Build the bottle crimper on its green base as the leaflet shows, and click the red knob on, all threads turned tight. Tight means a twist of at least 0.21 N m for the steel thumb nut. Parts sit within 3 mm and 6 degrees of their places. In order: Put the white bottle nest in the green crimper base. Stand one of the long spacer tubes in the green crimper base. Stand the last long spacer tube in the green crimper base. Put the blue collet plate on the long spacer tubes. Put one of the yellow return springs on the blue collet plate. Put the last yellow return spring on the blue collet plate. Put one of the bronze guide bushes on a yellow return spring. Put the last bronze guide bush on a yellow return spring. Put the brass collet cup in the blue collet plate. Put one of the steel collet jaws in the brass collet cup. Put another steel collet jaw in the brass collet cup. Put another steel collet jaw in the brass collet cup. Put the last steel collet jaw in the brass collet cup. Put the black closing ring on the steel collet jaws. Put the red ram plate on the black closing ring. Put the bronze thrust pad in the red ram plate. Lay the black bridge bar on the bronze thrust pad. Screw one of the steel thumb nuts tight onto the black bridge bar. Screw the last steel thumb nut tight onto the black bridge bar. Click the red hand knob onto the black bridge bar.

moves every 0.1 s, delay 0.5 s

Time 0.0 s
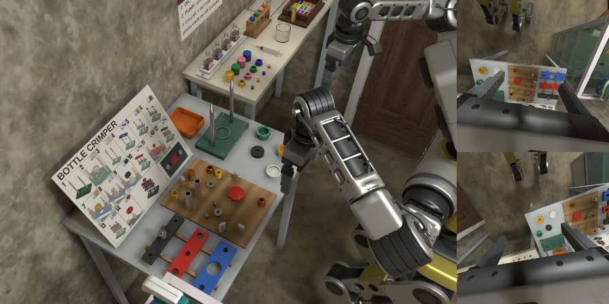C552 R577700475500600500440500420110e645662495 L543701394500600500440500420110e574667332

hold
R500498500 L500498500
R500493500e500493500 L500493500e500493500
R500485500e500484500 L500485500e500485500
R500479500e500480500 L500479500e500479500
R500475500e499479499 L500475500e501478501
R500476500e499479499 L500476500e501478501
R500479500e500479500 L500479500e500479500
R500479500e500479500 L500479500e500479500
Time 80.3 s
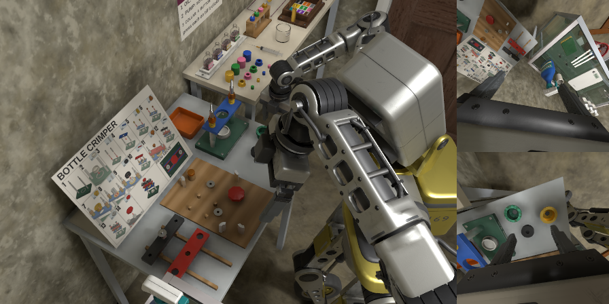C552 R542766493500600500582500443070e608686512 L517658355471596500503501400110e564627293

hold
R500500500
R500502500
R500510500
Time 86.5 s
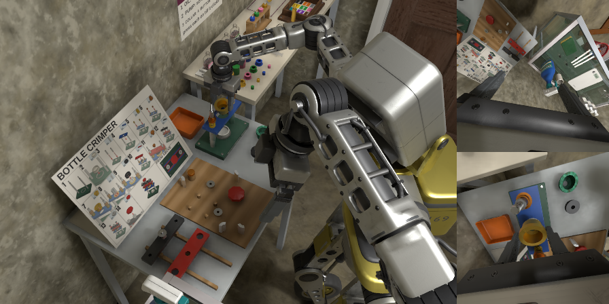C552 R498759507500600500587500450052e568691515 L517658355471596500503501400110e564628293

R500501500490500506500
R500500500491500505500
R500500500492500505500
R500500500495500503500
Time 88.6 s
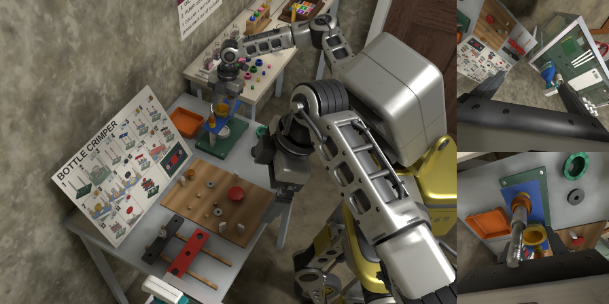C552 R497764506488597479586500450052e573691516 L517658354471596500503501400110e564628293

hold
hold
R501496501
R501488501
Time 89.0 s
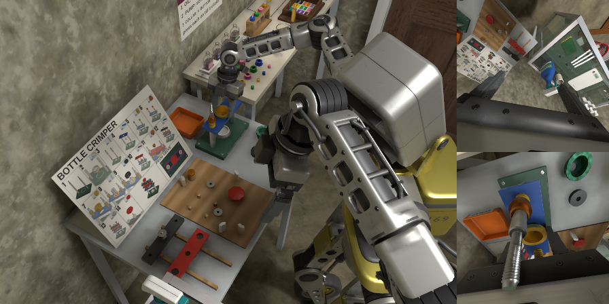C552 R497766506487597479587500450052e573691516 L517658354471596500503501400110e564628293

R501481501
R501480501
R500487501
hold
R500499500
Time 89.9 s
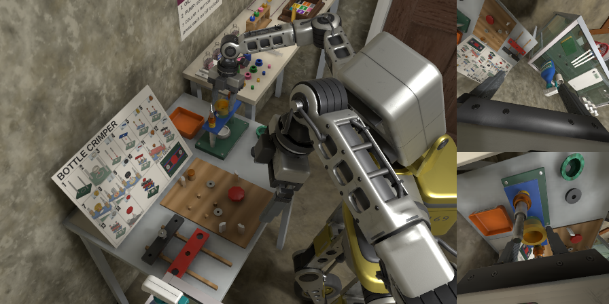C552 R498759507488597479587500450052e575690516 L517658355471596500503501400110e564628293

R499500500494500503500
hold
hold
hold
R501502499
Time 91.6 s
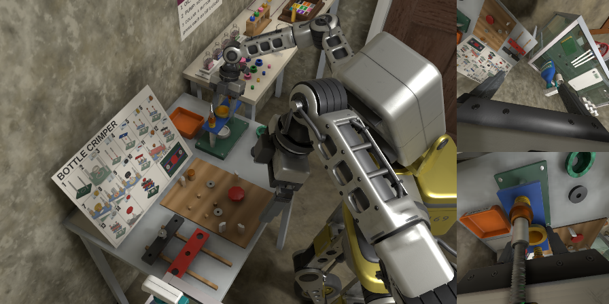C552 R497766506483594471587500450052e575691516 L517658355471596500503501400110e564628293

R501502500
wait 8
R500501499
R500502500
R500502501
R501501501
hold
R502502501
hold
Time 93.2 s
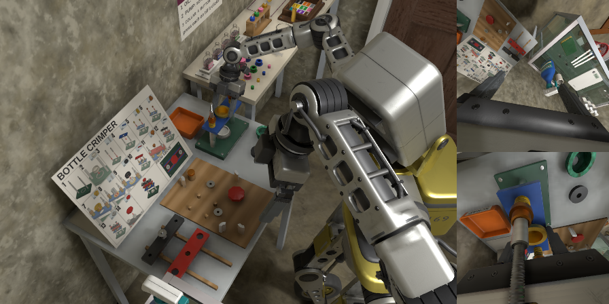C552 R497766506483594471586500450052e575691516 L517658355471596500503501400110e564628293

R503502500
hold
R502502499
hold
R501502498
hold
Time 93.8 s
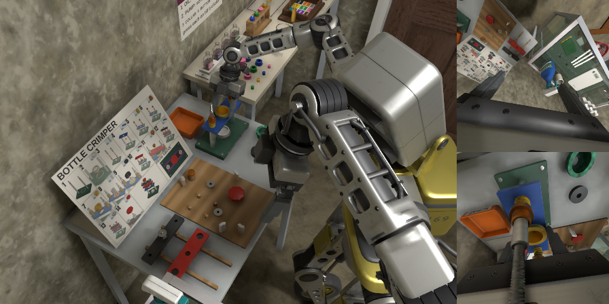C552 R498766506483594471587500450052e575691516 L517658354471596500503501400110e564628293

R500501498
R499502498
hold
R498501499
hold
R498502500
R499501501
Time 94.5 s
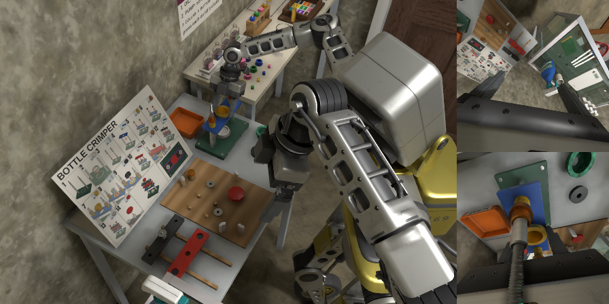C552 R498766506483594471587500450052e575691516 L517658355471596500503501400110e564628293

R499501502
R500501503
R501502502
R502502502
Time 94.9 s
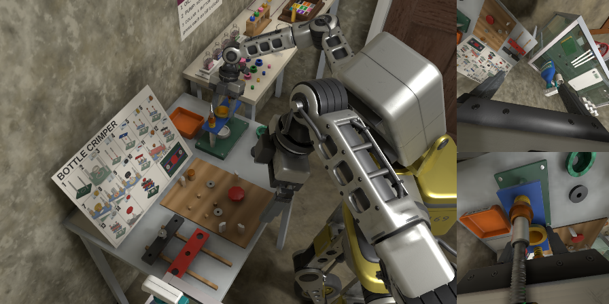C552 R497766506484594471587500450052e574691516 L517658355471596500503501400110e564628293

R503502502
R504502502
R505502502
R505502502
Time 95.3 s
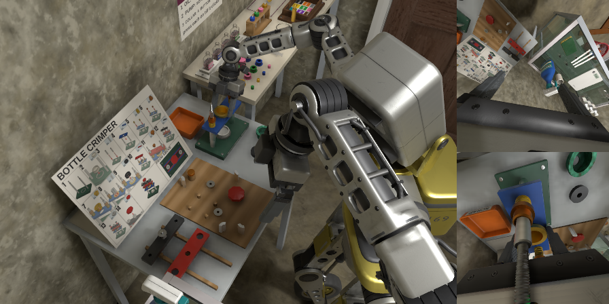C552 R497766507483594470587499450052e574691516 L517658355471596500503501400110e564628293

R506502501
hold
R504502501499499500500
R503502501499498500500
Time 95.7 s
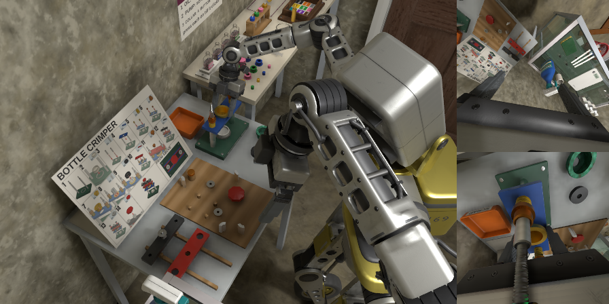C552 R497766507484594471587500450052e574691516 L517658354471596500503501400110e564628293

R502502500499498500500
R501502500499498499500
R500502500
R500502500500500499500
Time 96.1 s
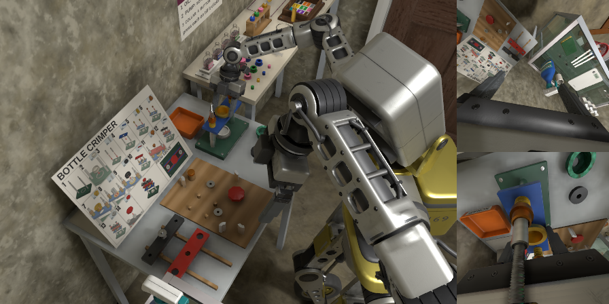C552 R498766506483594471587500451052e575691516 L517658354471596500503501400110e564628293

R500502499500501500500
hold
hold
hold
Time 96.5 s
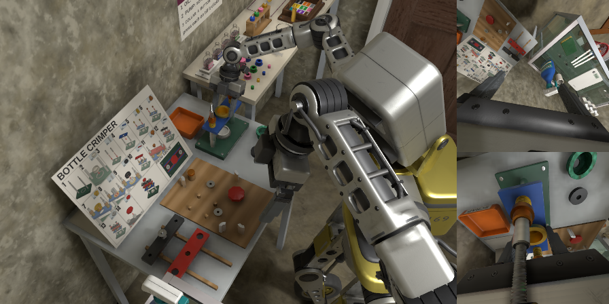C552 R498766506484594470588500453052e575691516 L517658355471596500503501400110e564628293

R500502498
hold
R500501497
R500501496
R499502496
hold
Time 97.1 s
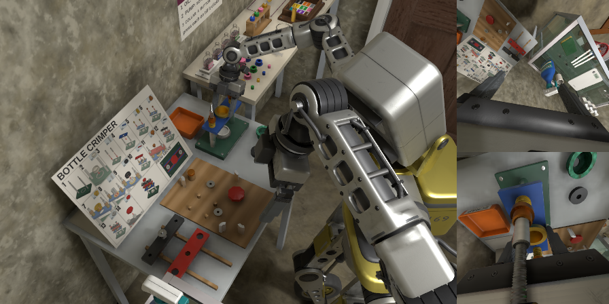C552 R497766506484594471588500452052e574691516 L517658355471596500503501400110e564628293

R499501495
R498501494
R500500500500500500500
hold
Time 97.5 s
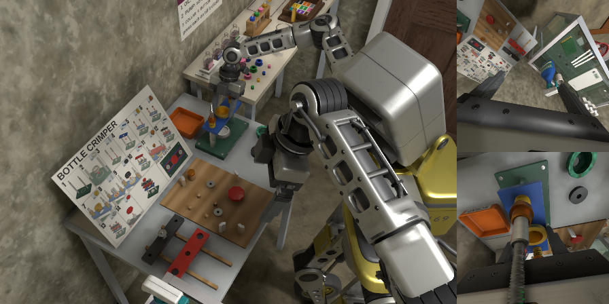C552 R497766506483594471588501452052e574691516 L517658355471596500503501400110e564628293

hold
hold
hold
hold
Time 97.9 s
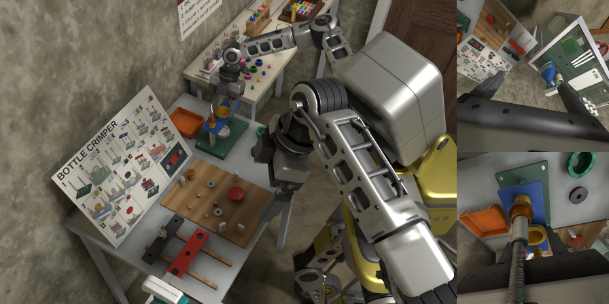C552 R497766506484595472588501452052e574691516 L517658355471596500503501400110e564628293

R500500500503500498500
R501500501506500496500
R501500502507500496500
R501500503507500496500
hold
R501500503502500499500
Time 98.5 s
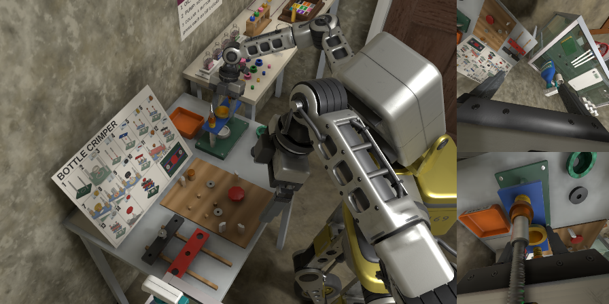C552 R497766506484594471588501452052e574691516 L517658355471596500503501400110e564628293

hold
hold
R500500500500500500500
hold
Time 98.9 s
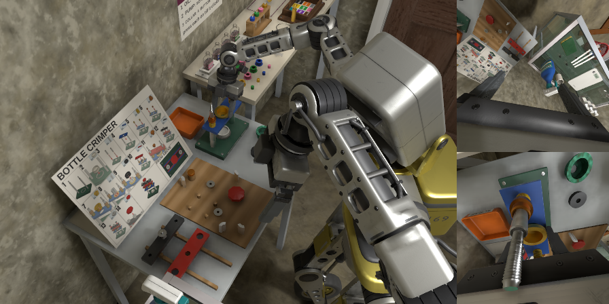C552 R497767506489598481588500452052e572691515 L517658355471596500503501400110e564628293

hold
hold
R500500501500500500514
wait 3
R501497500
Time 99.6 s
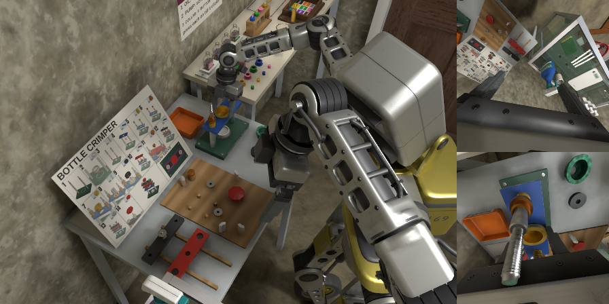C552 R497767506490598481588500452052e572691515 L517658355471596500503501400110e564628293

R504488501501501499500
R509483497502503499500
R517486485502506499500
R524492472503509498500
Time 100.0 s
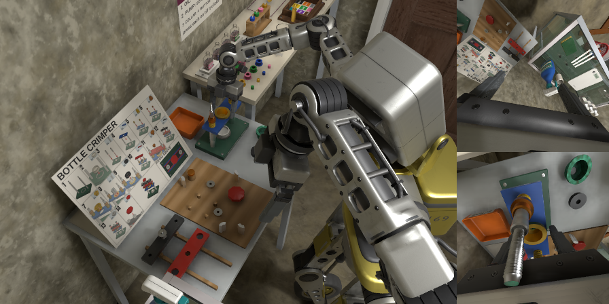C552 R497767507490598481588500452066e572691515 L517658355471596500503501400110e564628293

R529499462504513497500
R528504454504516497500
R521507449504517496500
R510509446504518495500
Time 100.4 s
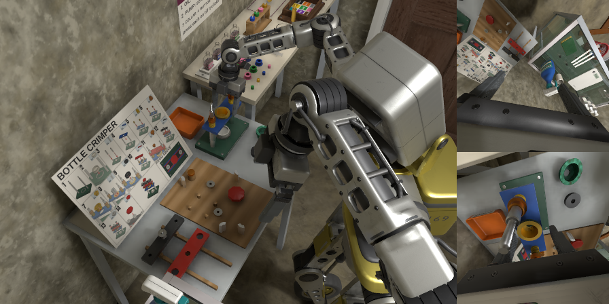C552 R500762505490598484586500449066e575690516 L517658355471596500503501400110e564628293

R498511445503518495500
R491513449503516495500
R490517457502513496500
R492520468501510497500e462514487
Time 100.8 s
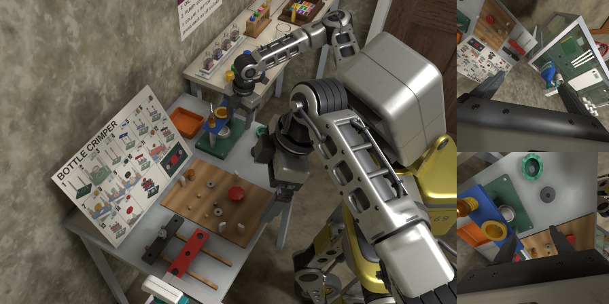C552 R512762487491599492574501432066e582688516 L517658355471596500503501400110e564628293

R496520482501507498500
R498516492500504499500
hold
R500502500
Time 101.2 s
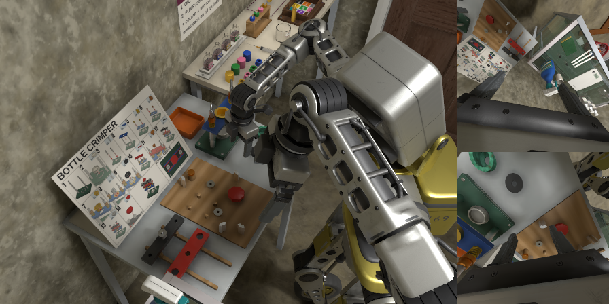C552 R511767464497600499555500417066e566694514 L517658355471596500503501400110e564628293

hold
hold
R500509500501500500472
R500519500
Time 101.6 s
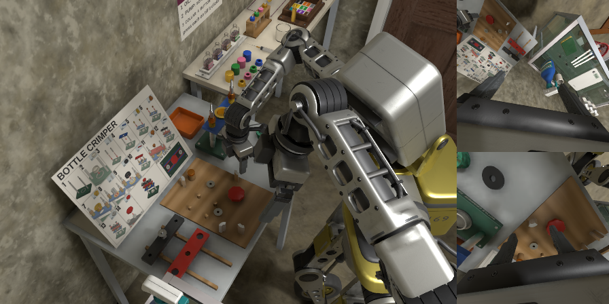C552 R509775457500600500547500412066e555699510 L517658355471596500503501400110e564628293

R499524500500499500500
R500524500
R500520500
R500515500
R500508500
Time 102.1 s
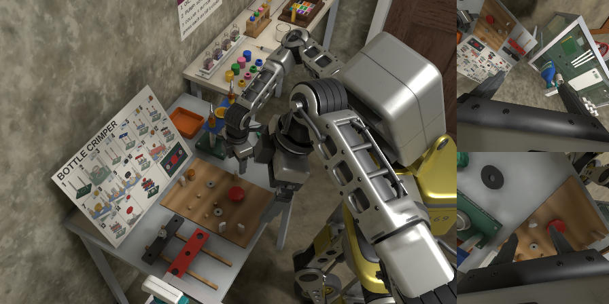C552 R509776457500600500547500412049e554700510 L517658355471596500503501400110e564628293

R500502500
hold
hold
R500500500500500500474
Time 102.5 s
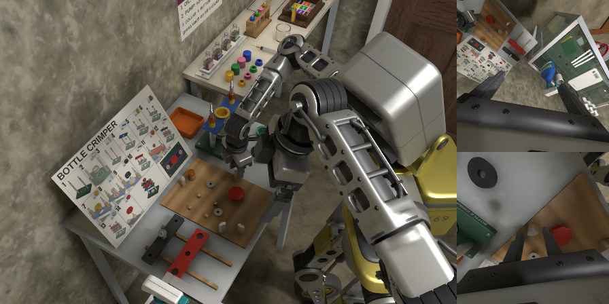C552 R509786457500600500548500412038e552704508 L517658355471596500503501400110e564628293

hold
hold
hold
hold
hold
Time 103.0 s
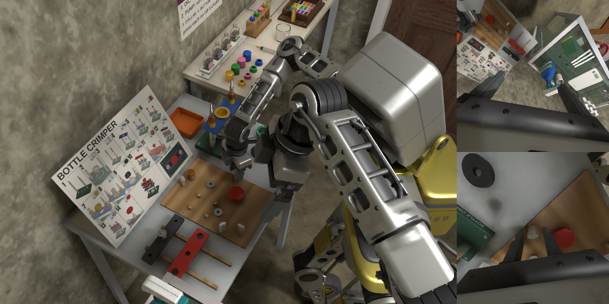C552 R509788457500600500548500412038e552704508 L517658355471596500503501400110e564628293

R501487504500499500500
R502473509500497500500
R505463520500493500500
R508459531500489500500
R508459538500487500500
R506461542500486500500
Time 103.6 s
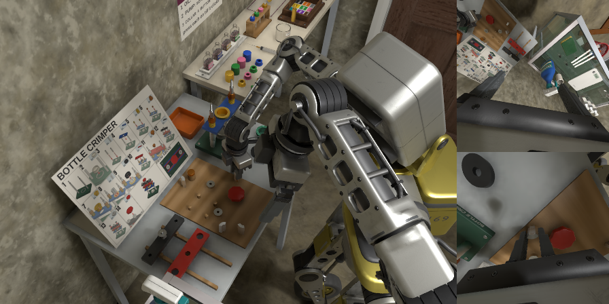C552 R509788458500600500548500413023e552704508 L517658355471596500503501400110e564628293

R498464544500485500500
R489467545500484500500
R479473545501484500500
R472479543501486500500
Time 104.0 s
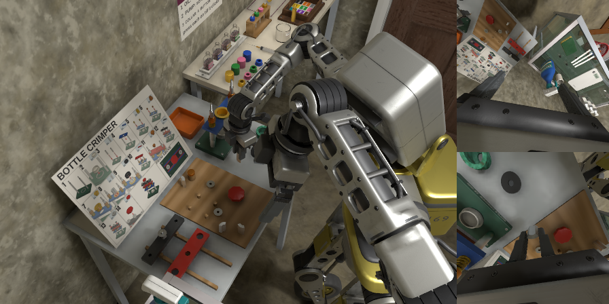C552 R512771468500600500559500419023e562697513 L517658355471596500503501400110e564628293

R471488537500488500500
R474498531500491500500
R483508520501494500500
R491513510501496500500
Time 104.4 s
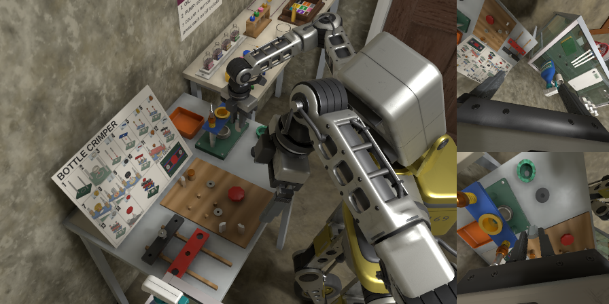C552 R509756488499600500576500435023e575690516 L517658355471596500503501400110e564628293

R496510504
hold
hold
hold
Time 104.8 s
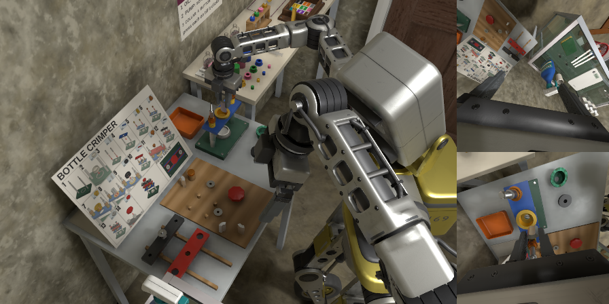C552 R498752503500600499585500448023e570691515 L517658355471596500503501400110e564628293

R500503499
R500507498
R500510498
R500511499
R499512499
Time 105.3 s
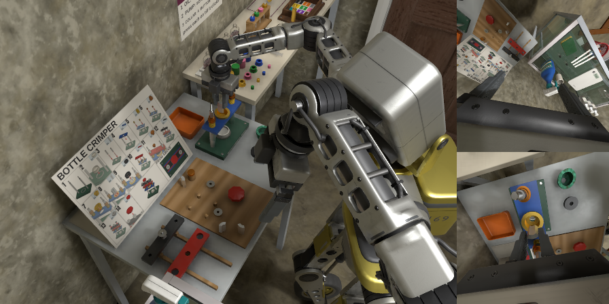C552 R496755505500600500587500450023e567692515 L517658355471596500503501400110e564628293

R499512499
R499511499
R499509499
R500505499
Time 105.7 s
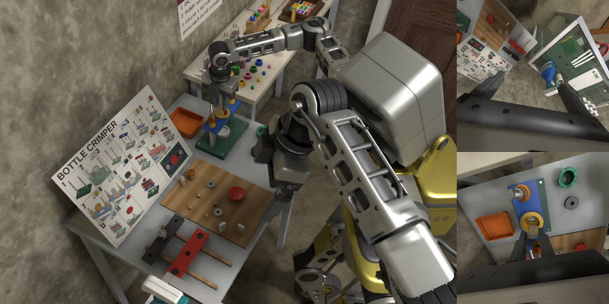C552 R496758504500600500587500450023e567692515 L517658355471596500503501400110e564628293

hold
hold
R500501500500500500515
hold
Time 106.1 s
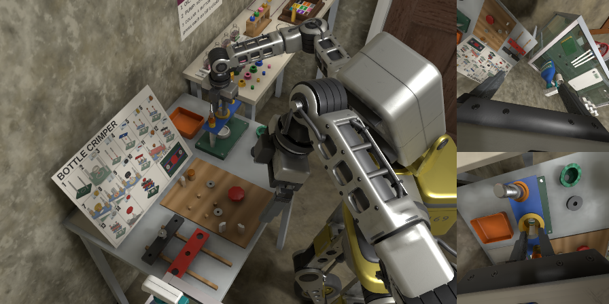C552 R496763504500600500587500450023e566693514 L517658355471596500503501400110e564628293

hold
hold
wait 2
R500493500
R500482499
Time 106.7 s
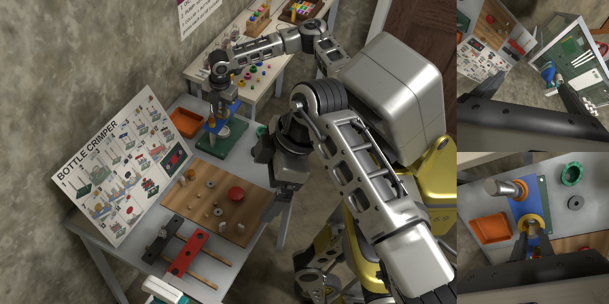C552 R496764504500600500586500450023e566694514 L517658355471596500503501400110e564628293

R496475493500503500500
R489474482500506500500e491495499
R483479470500508500500
R477487462500510500500
